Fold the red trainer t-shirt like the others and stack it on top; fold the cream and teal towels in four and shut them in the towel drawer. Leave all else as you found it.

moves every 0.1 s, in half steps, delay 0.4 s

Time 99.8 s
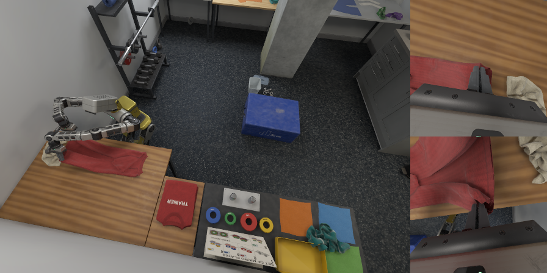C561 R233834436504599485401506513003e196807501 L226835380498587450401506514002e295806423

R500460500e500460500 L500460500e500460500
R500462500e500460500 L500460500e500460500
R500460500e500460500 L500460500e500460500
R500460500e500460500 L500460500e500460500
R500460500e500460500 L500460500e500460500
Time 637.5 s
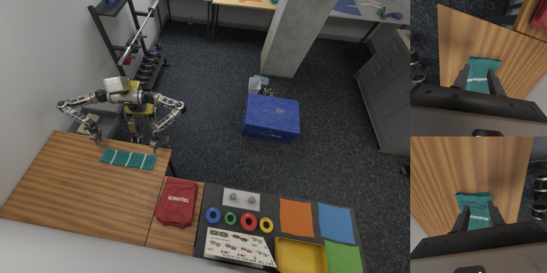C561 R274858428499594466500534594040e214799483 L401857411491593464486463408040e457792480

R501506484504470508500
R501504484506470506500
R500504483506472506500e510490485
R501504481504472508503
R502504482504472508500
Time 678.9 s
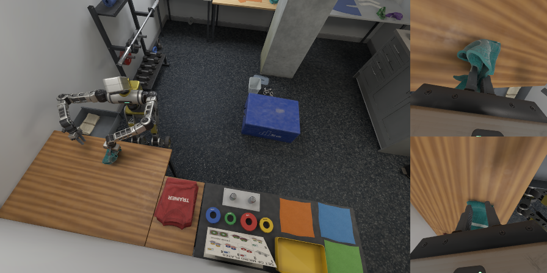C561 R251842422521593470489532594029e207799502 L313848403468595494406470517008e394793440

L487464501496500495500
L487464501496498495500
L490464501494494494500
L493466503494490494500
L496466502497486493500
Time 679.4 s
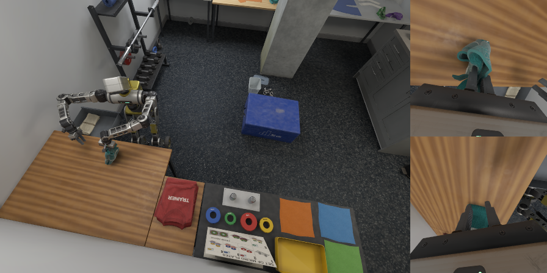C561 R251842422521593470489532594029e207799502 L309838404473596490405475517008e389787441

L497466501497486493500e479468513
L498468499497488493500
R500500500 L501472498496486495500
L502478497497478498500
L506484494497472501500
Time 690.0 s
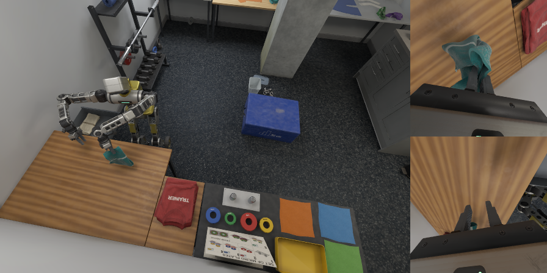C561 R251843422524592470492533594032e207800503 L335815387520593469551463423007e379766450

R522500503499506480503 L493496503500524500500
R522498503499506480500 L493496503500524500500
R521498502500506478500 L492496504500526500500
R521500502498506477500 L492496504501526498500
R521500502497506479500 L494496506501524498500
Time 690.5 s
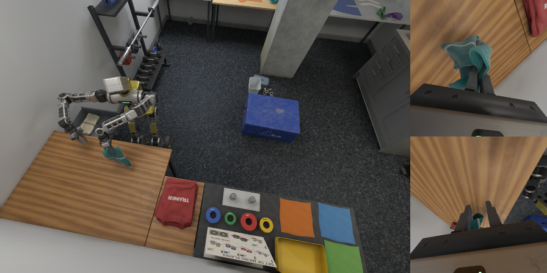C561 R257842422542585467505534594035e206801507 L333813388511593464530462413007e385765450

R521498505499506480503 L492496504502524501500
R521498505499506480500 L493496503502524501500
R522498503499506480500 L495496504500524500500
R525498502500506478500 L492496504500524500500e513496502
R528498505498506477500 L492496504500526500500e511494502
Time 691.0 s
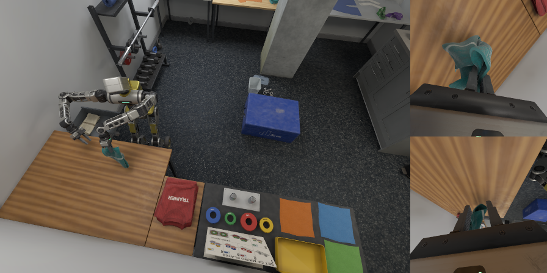C561 R262842423555575463517533593038e206802511 L331812389503593463510463408007e389764450

R528498505498506477500 L493496503500526500500e512500501
R531498504498506477503 L492496504500526500500
R531498504497506479500 L492496504500526500500
R530500506499506480500 L492496504500526500500
R528498505500506478500 L492496504500526500500
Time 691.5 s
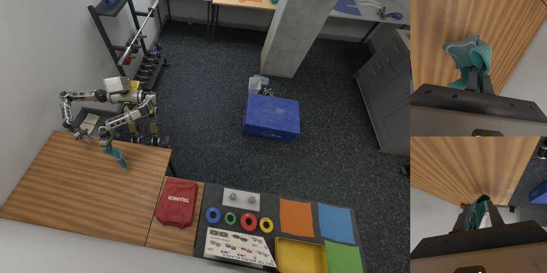C561 R269841424566563459528530591038e206802513 L329811390495593463490463408007e392764450

R529496503498506477503 L492496504500526500500
R529498503498506477500 L492494504500526500500
R530498506498506477500 L494494506500526500500
R530498506499506480500 L495496504500524500500
R531498504499506480500 L493496503500524500500
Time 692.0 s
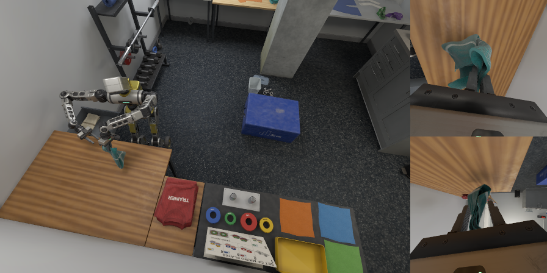C561 R277841425576546454540523589044e206803515 L327810391486593465467463413007e395766449

R533498505499506480500 L493496503500524500500
R530498506499506480503 L492496504500524500500
R530496506499504480500 L492496504500524500500
R531496504497506479500 L493496503500524500500
R531498504497506479500 L493496503500524500500
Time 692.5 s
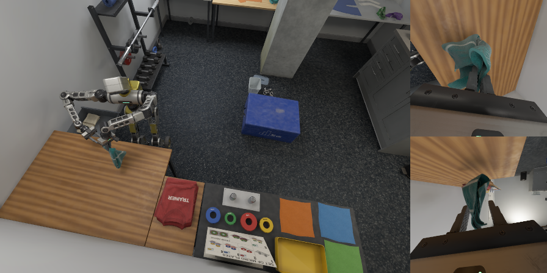C561 R285840426580532449548516586044e206804514 L325809392479593469450463422007e397767448

R530498506499506480500 L495496504498522499500
R528498505500504483500 L494496506498520499500
R525498505498504484503 L495496504500518500500
R522498503498504484500 L496498502500518500500
R521498502499504487500 L496498502500518500500
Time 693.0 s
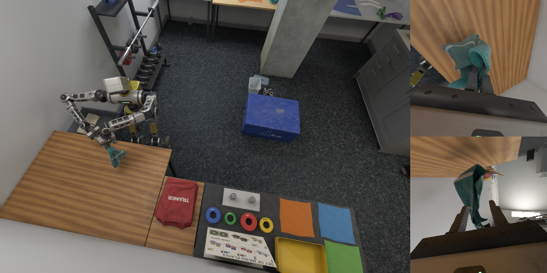C561 R293840427582516445555508583047e206805511 L323808393472593474434462435007e397770447

R513498502498504492500 L496498502
hold
hold
hold
hold
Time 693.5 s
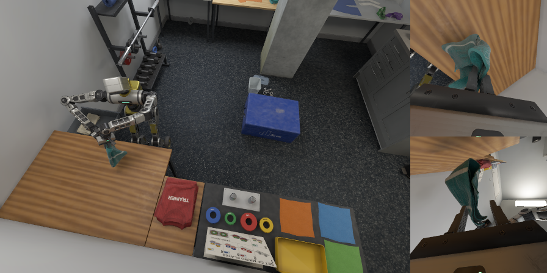C561 R300840428581504442558500581050e207809507 L322807394469593479425462446007e397771447

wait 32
R509502494502500501497e503514495
R515502488502502501500e506530494
R518504488e507540497
R516502487502502501496e507544500
R519502482502504501500e513558499
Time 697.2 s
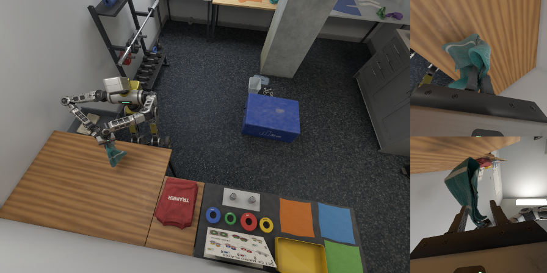C561 R300839428581504441559500581049e207810506 L322807394469593479425462446007e397771447

R526504476502506501497
R531506472501506503500
R533504472501506503500
R533504472
R533504472500502500496e532544471
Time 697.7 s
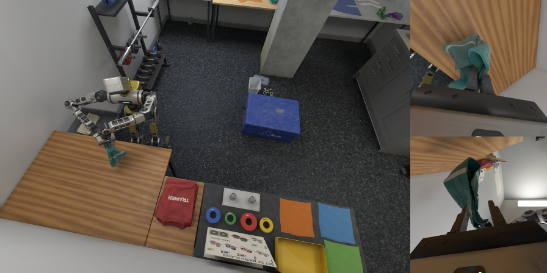C561 R306840424579506439561499579040e210825505 L322807394469593479425462446007e397771447

R535502470e529530464
R533502472e527524463
R524502482e518514473
hold
R500500500
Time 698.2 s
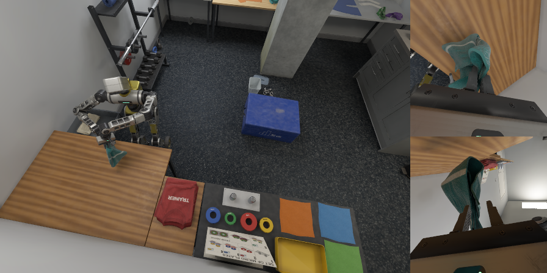C561 R314842417577507437564500577036e218839500 L322807394469593479425462446007e397771447

hold
hold
hold
hold
hold
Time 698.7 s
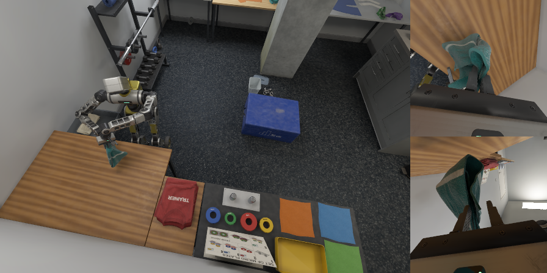C561 R319842413577507436564500577036e221842495 L322807394469593479425462446007e397771446

hold
hold
hold
hold
hold
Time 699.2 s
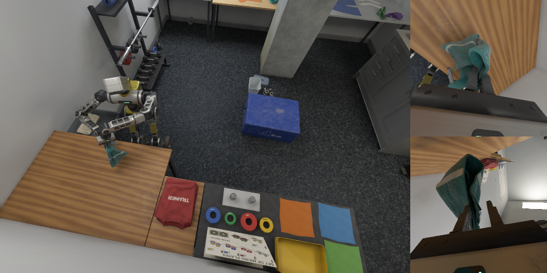C561 R319842413577507436564500577036e221842495 L322807394469593479425462446007e397771446

hold
R500500500500500500464
hold
hold
hold
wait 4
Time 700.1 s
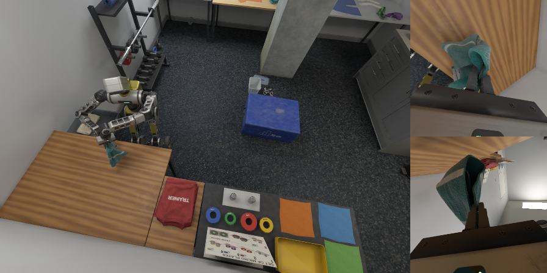C561 R319842413577507436564500577003e221842495 L322807394469593479425462446007e397771446

hold
hold
hold
hold
R498494506
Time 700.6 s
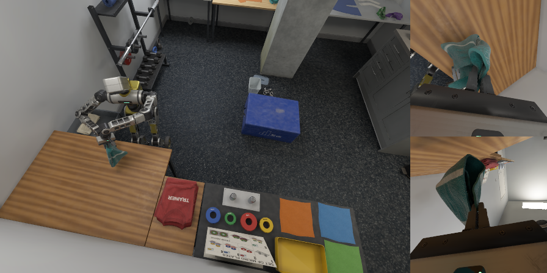C561 R319842413577507436564500577003e221842495 L322807394469593479425462446007e397771446

R498488511
R498484513
R502484511502502501500e498498503
R509482508503508502500e511516502
R511482505504516505500e526536501
R513480502506520506500e537546496
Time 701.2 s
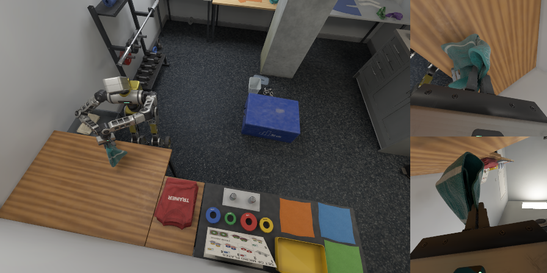C561 R318840415577507436564500577003e221841496 L322807394469593479425462446007e397771446

R514478500506520506500e544546489
R514478500504520508500e549544480
R514480500504520508500e551540474
R516478501506520506500e556534468
R516478501507520507500e559528463
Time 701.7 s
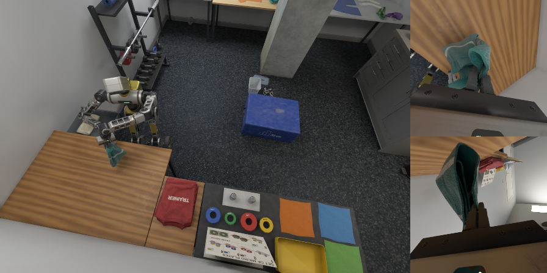C561 R321835416569512428572500569003e225847496 L322807394469593479425462446007e397771446

R516480501507520507500e562522458
R516480501504520508500
R514480500504520508500
R510478499507520507500
R505476496507514507500 L500500500500502500500
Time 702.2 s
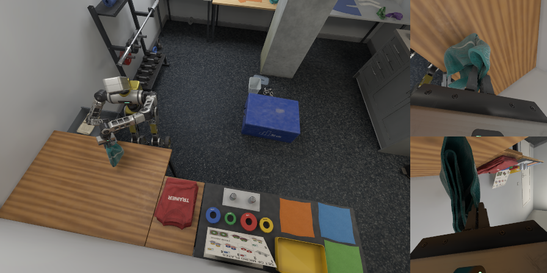C561 R326829417552521417584502554003e243858486 L322807394469593479425462446007e397771446

R503476495509508508500
R499478494509504508500
R497476493509504508500
R497476493509504508500
R498476492509506508500
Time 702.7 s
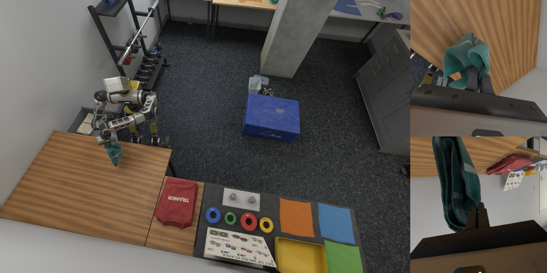C561 R328823416538529412591505541003e256857473 L322807394469593479424462446007e397771446

R498474492509506508500e519462457
R496474492509504508500e505450457
R496474492509504508500e495442458
R496478492509504508500e493446464
R498486496e497464479
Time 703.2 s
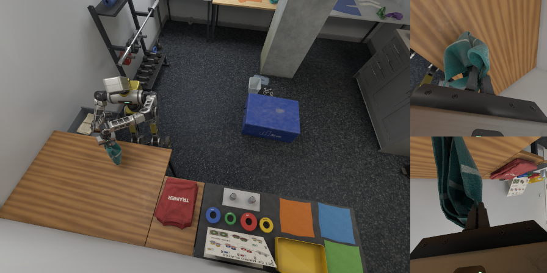C561 R328817414533538414592509539003e262851464 L322807394469593479424462446007e397771446

R500494500501502503500
R500498500
R500500500
hold
R500500500500500500500
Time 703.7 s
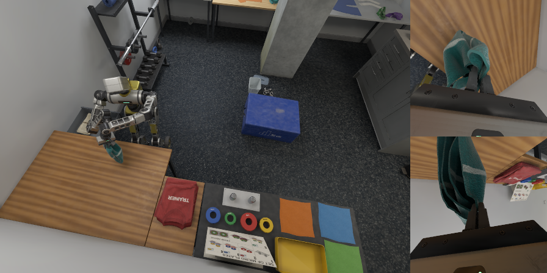C561 R327811413528546416592512537003e262838455 L322808394469593479424462446007e397771446

hold
hold
hold
hold
hold
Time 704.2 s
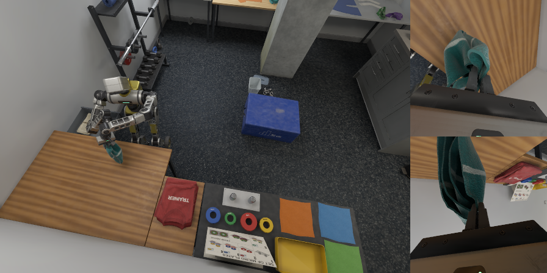C561 R327811413528546415592512537003e262838454 L322807394469593479424462446007e397771446

hold
hold
hold
hold
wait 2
R484506499500506500500e479492503 L484506499499504502500
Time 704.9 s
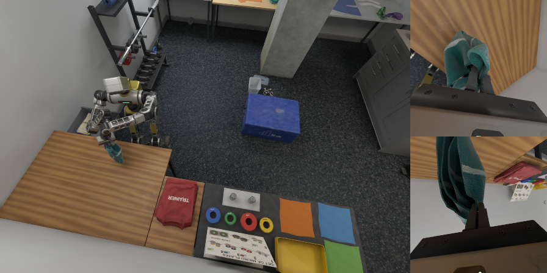C561 R327811413528546415592512537003e262838454 L322807394469593479424462446007e397771446

R469512496501510503500e461486505 L465512498499510502500
R460516495501512503500e463492509 L456514497497512501500
R460516495501514503500 L459514496496510502500
R463514494501514503500 L461514498498510503500
R465514495501514503500 L461514498498510503500
R462514496501514503500 L459516496498510503500
